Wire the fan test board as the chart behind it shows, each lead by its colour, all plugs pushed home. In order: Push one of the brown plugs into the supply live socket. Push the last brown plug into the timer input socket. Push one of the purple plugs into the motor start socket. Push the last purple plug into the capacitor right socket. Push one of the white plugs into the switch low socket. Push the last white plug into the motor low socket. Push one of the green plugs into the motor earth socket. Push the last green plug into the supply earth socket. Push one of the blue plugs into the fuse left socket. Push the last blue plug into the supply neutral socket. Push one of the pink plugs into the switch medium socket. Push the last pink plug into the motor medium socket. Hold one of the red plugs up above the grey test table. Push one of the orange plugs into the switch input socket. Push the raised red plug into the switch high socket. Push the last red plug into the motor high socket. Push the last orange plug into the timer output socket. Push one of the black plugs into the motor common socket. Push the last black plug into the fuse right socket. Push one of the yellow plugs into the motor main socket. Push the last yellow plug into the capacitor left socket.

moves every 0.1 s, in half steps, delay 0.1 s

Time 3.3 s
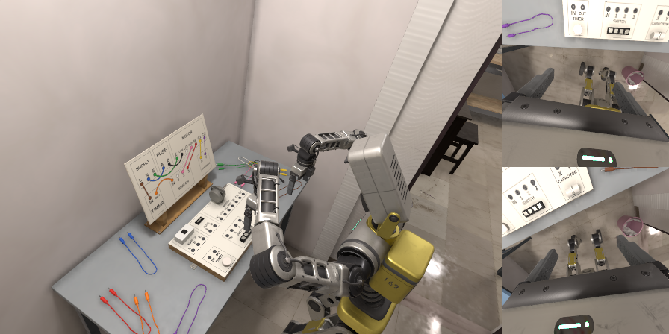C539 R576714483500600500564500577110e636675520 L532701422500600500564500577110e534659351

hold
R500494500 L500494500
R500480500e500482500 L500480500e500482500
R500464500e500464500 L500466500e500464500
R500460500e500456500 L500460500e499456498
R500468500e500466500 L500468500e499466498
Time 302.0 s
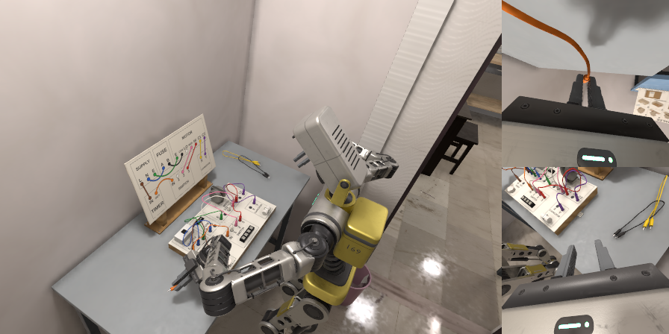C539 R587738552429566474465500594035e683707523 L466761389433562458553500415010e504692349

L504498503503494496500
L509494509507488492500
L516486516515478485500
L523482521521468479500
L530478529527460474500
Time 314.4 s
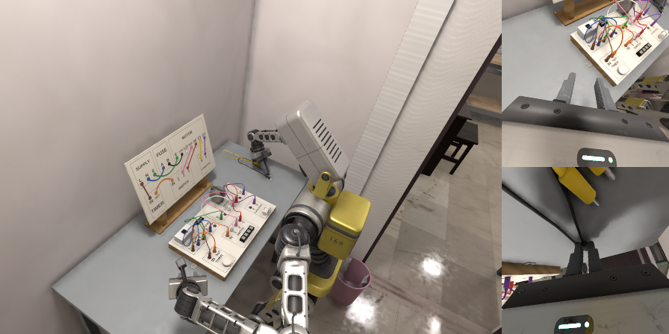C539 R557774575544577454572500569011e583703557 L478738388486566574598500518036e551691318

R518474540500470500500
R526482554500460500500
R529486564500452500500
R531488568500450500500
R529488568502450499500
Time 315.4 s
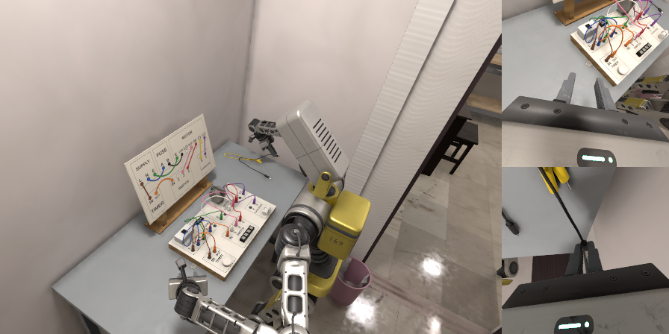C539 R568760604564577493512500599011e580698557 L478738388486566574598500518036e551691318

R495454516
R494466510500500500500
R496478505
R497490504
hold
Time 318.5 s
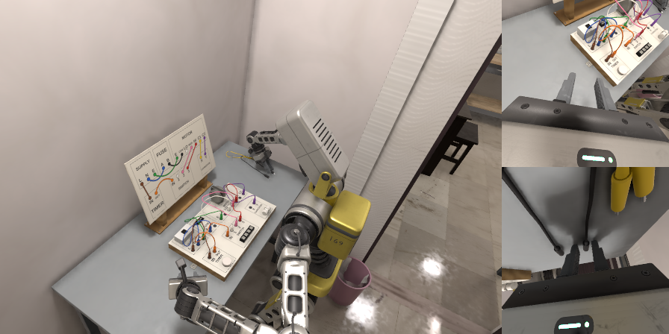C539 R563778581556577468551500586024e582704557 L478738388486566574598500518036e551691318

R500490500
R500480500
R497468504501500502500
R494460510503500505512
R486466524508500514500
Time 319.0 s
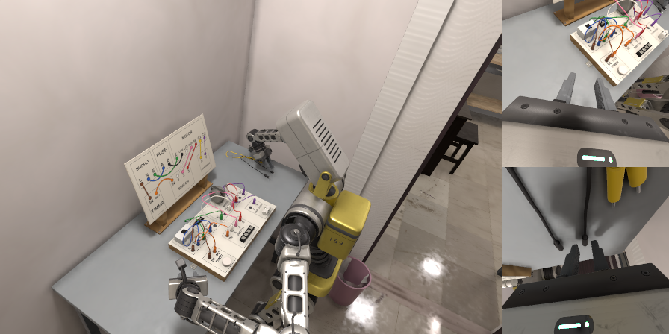C539 R563773581555577468551500586024e585700559 L478738388486566574598500518036e551691318

R477476536512502521500
R471486546515502526500
R468492553518502529500
R467492555519502530500
R469494552518502529500
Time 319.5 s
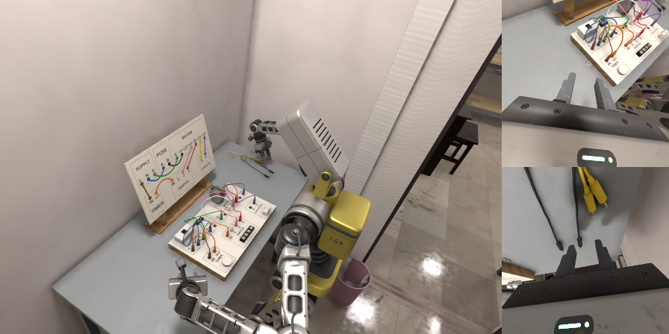C539 R556768592536591478552500586036e589695561 L478738388486566574598500518036e551691318

R478496538513500523500e512486505
R484496525508500514500
R491498512504500507500
R496502505502500503500
hold
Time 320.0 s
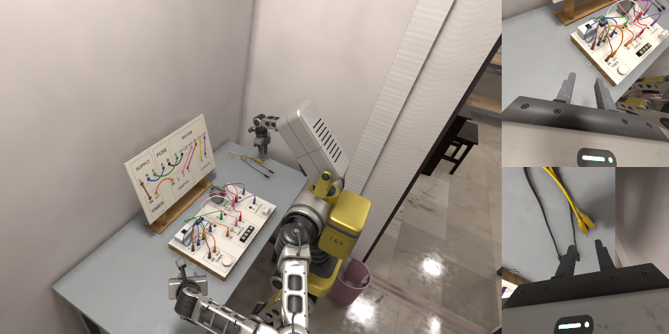C539 R551767600522596486552500585036e591694561 L478738388486566574598500518036e551691318

hold
hold
R508510498500492500484
R515522494501486502500
R520534491501480502500
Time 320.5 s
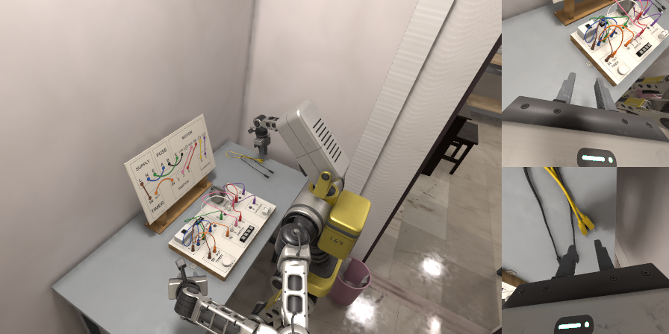C539 R553770599522597488546500589020e593694562 L478738388486566574598500518036e551691318

R519540489501478502500
R513540495503486501500
R503536498
R497524502
R494512506
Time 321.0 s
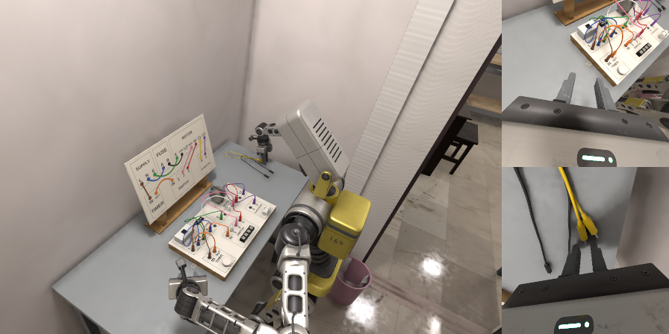C539 R555779598523597491539499592020e595697562 L478738388486566574598500518036e551691318

R491504508
R491502508
hold
R498500501
hold
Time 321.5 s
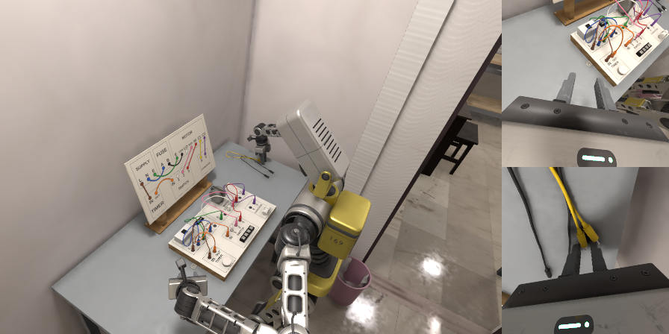C539 R554779599523597491539499592020e592699561 L478738388486566574598500518036e551691318

R500500500500500500480
hold
hold
hold
hold
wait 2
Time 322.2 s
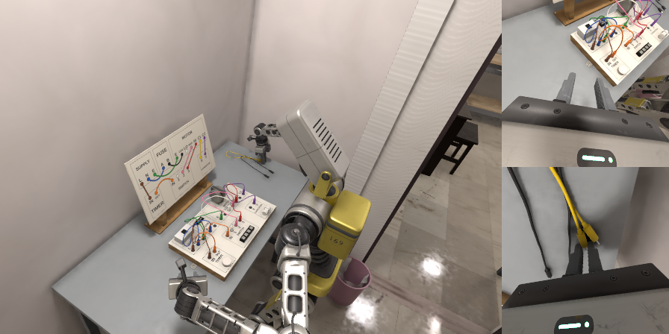C539 R554779599523597491539499592011e592699561 L478738388486566574598500518036e551691318

hold
R500490500
R499480498
R495472491500506500500
R492470482498512501500
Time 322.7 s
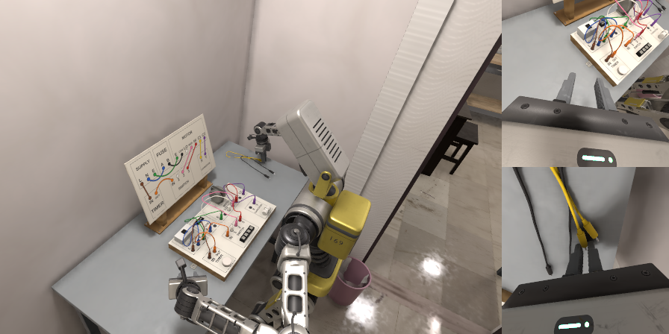C539 R553776599522597491540499592011e594697562 L478738388486566574598500518036e551691318

R485478465498522501500
R480490452500530500500e509482504
R479502450500532500500
R481508458498528501500
R488520475498518501500
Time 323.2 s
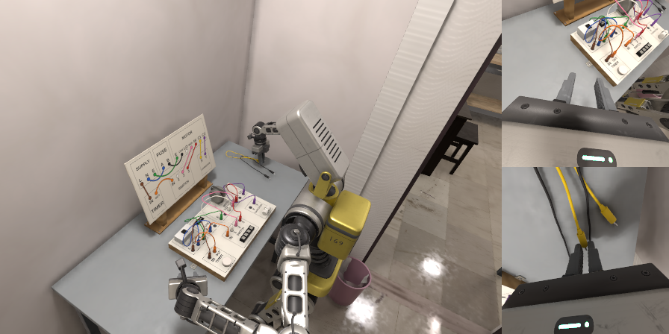C539 R549774588519597485561500579011e596694562 L478738388486566574598500518036e551691318

R494528490
R498526497500502500500
R500516500500500500511
R500508500500500500500
hold
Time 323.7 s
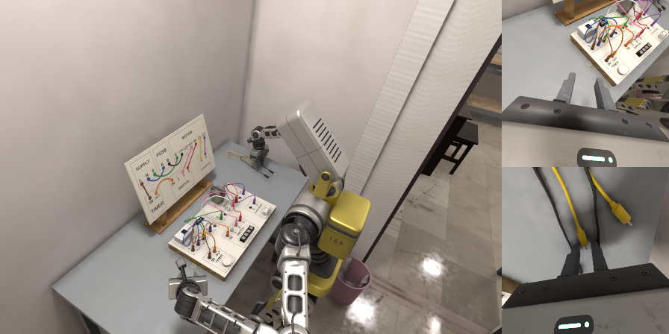C539 R548779586519597484563500577022e595696562 L478738388486566574598500518036e551691318

hold
hold
R500492500
R502482499500500500514
R506470499496500497500
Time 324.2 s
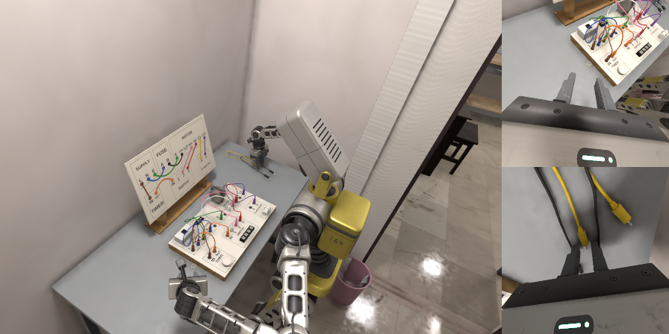C539 R548777586519597484564500577023e596695562 L478738388486566574598500518036e551691318

R511464496494500494500
R523470492488502486500
R533480489484502479500
R540488485479502475500
R543492483477502472500
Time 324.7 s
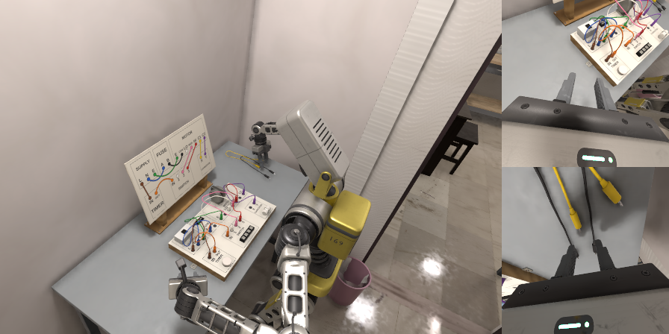C539 R556770583533590471565501576036e594695562 L478738388486566574598500518036e551691318

R543492483475502472500
R540492485479502475500
R531494490485502481500
R518496492490502487500
R510498497494500494500
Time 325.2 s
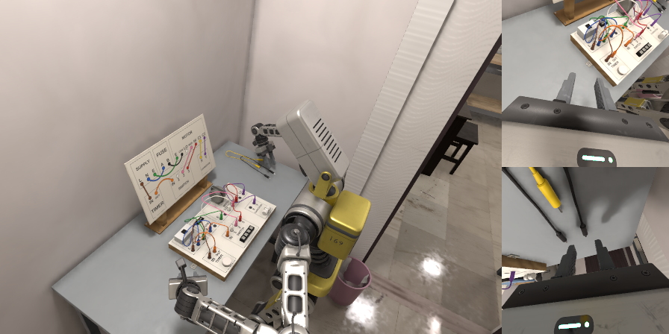C539 R564769580547577458566500575036e589699560 L478738388486566574598500518036e551691318

R503500498
R502500499499500498500
R500500500
hold
hold
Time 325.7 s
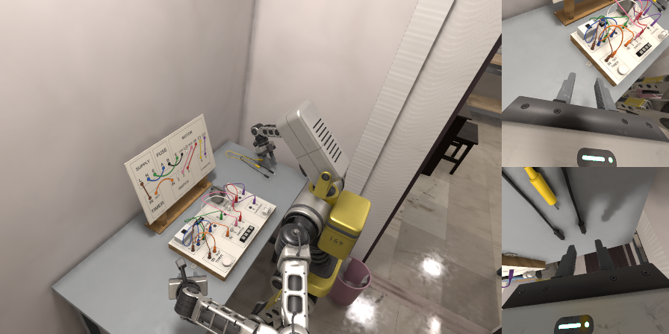C539 R564769580548576457566500575036e588700560 L478738388486566574598500518036e551691318

R500490500
R500478500
R500462500e513472507
R500450500500502500500e516468507
R502454499500504500500e517472506
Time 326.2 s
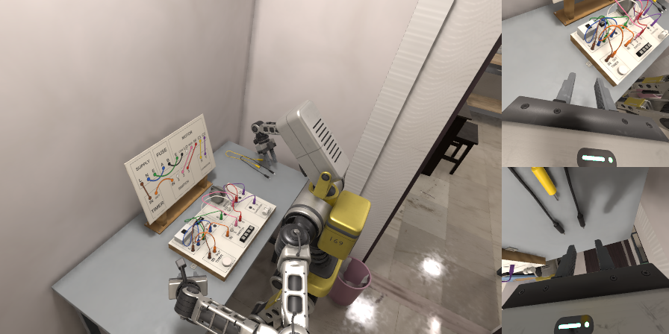C539 R564761580548577457566500575036e590695561 L478738388486566574598500518036e551691318

R502472499
R502506499
R500534500
R500550500
R500550500
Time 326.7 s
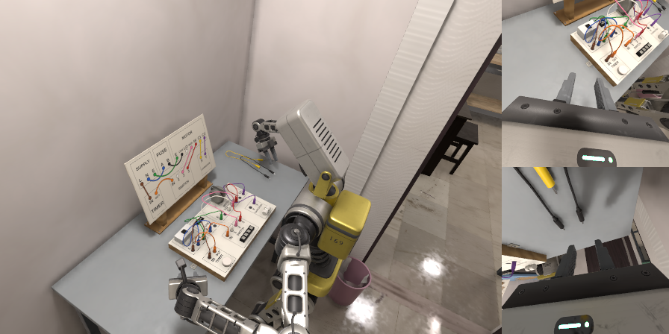C539 R564764580547576456567500574036e590696561 L478738388486566574598500518036e551691318

R500538500
R500524500
R500512500
hold
R500502500
